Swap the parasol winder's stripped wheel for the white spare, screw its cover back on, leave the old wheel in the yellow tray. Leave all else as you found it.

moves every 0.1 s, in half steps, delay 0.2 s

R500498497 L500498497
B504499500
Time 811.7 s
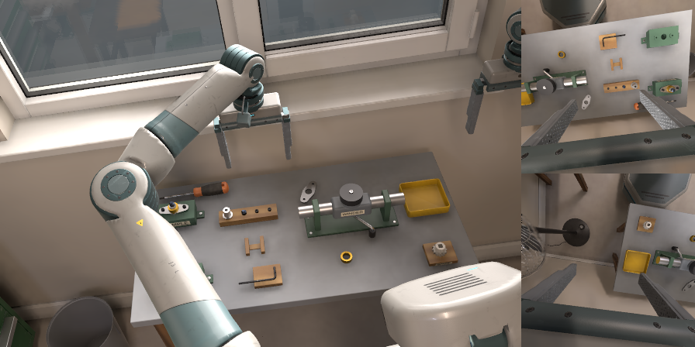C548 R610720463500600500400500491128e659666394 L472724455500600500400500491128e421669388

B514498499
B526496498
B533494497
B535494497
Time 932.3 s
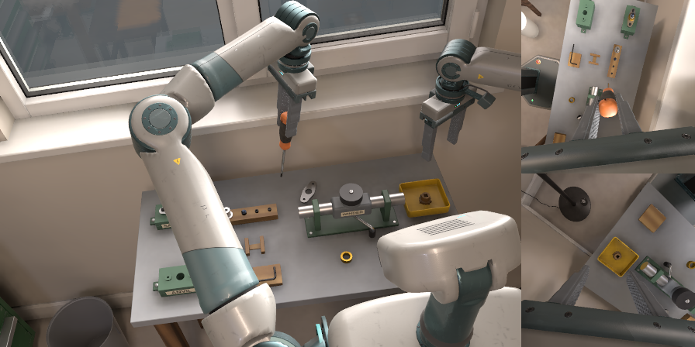C548 R582746473500600500418500443077e651677422 L484710466483598496460496591031e437651407

L369534530498516516500e460528493
L374546526499516514500e458532493
L378558524500514513500e456536492
L382568525499514512500e458544493
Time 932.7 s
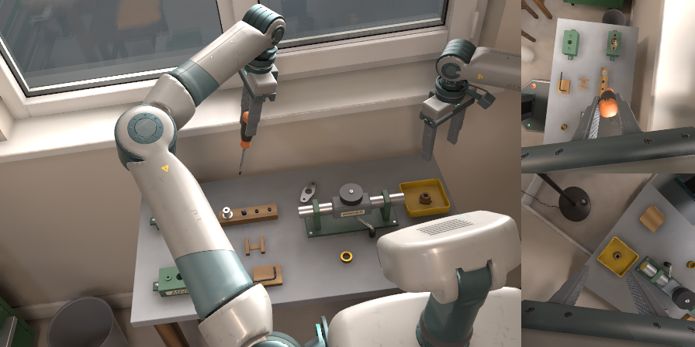C548 R582746473500600500418500443077e651677422 L464714472475597496468495595031e431655406

L385574524499514512500e461546496
L388576524499514512500e462550497
L389576519500514513500e464546495
L390576521500514513500e468544493
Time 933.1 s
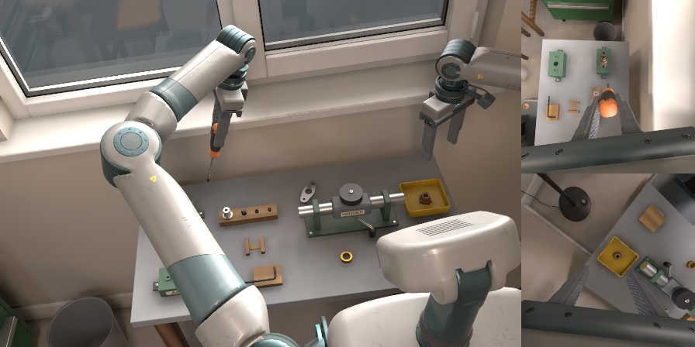C548 R582746473500600500418500443077e651677422 L444725476468595498477495597031e423661404

L390574521500514513500
L390572521502512511500
L397570518500512510500
L414566516500510510500
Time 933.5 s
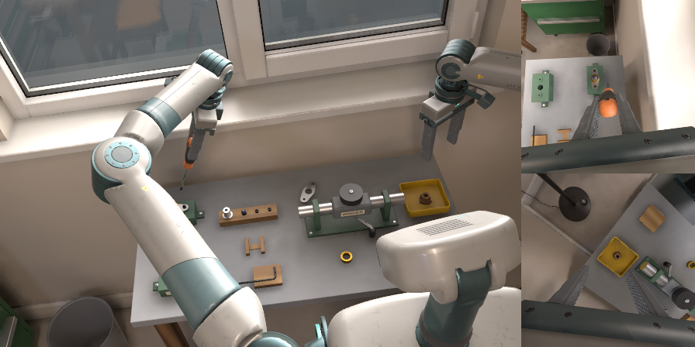C548 R582746473500600500418500443077e651677422 L423741481461592500486493599031e415670402

L442556512
L470544507
L489526502
hold
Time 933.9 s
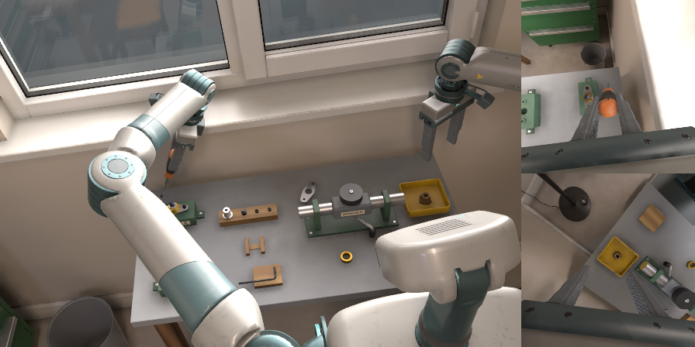C548 R582746473500600500418500443077e651677422 L411750483457590502490493599031e412676401

hold
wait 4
L504496498
hold
hold
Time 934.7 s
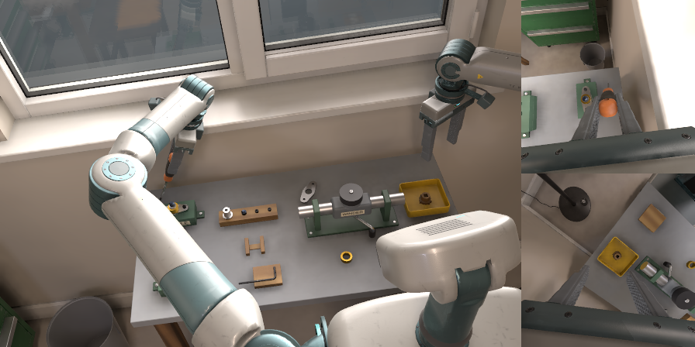C548 R582746473500600500418500443077e651677422 L410753483457590502491493599031e412678402

hold
hold
L501496496500502500507
L505500496
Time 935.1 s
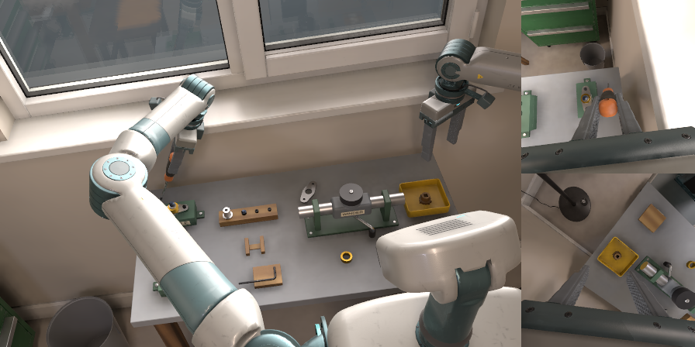C548 R582746473500600500418500443077e651677422 L410753483457590502491493599031e412678402

L520508497502502491500
L543524502502500484500e507512508
L561540508502500474500e507522510
L574558510502502467507e506532512
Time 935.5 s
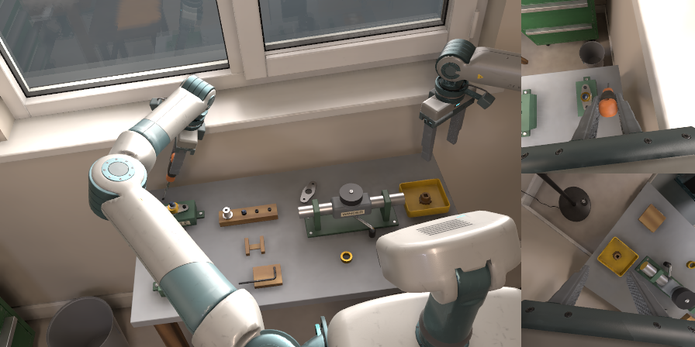C548 R582746473500600500418500443077e651677422 L412754483459591503491493599032e412678402

L580572510503502465500
L577580510503502465500
L566586509503502465500
L557590507504502468500
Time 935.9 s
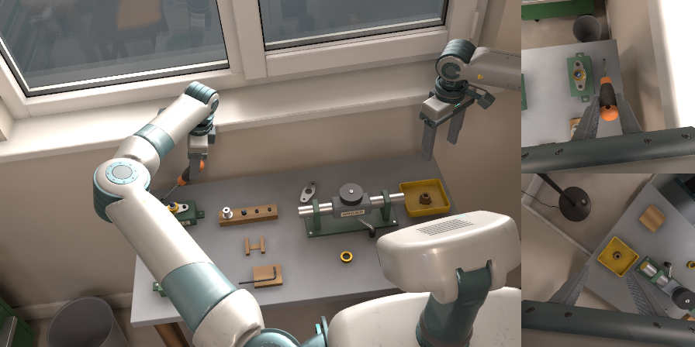C548 R582746473500600500418500443077e651677422 L426766486478597505491493599032e412685403

L543592509503502472500
L532586507504502478500
L521568505503502482500e505546506
L513548502
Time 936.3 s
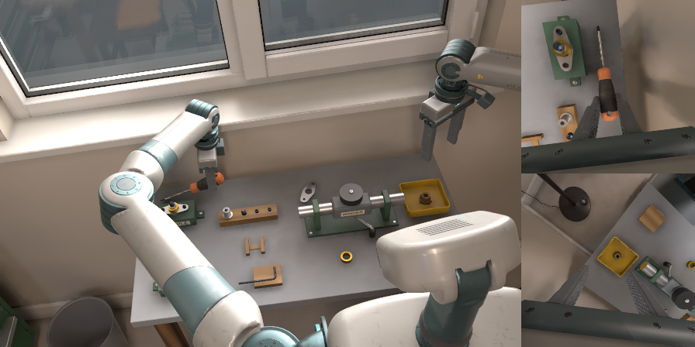C548 R582746473500600500418500443077e651677422 L434781487494600506491494599032e412695404

L507526500502500494500
hold
hold
hold
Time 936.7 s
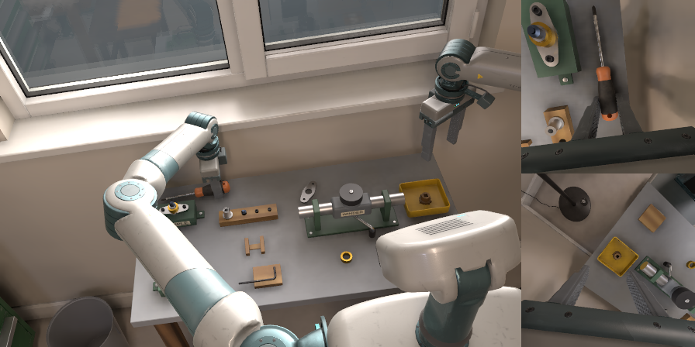C548 R582746473500600500418500443077e651677422 L436788488499600507491493599032e412699404

L502498497500500500514
hold
hold
hold
L500494497
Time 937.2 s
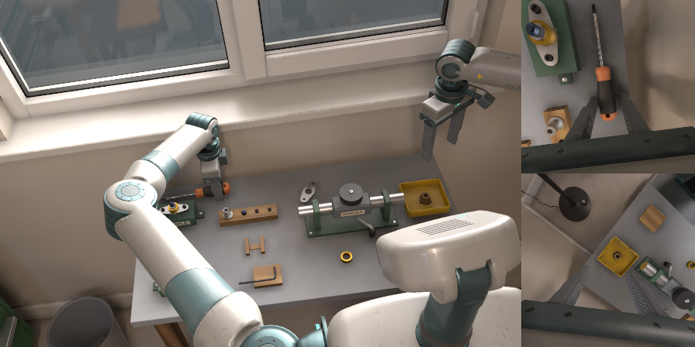C548 R582746473500600500418500443077e651677422 L436788488499600507491493599045e412699404

L500474497
L501450496
L503420490
L503400482
